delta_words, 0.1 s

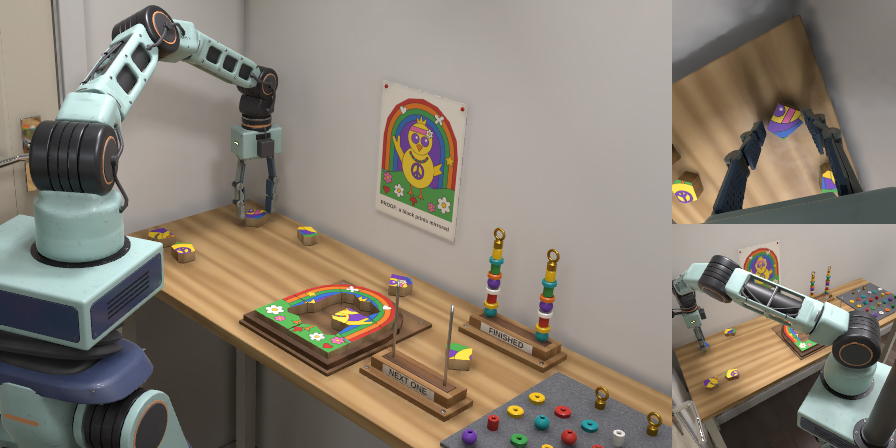R -142 808 1964, 0 100 0, 83 0 56, 61. Base. Camera 848, 2 39 92, 100 -4 0

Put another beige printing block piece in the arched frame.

R away 1 tipaway 0 close 12 B500500500
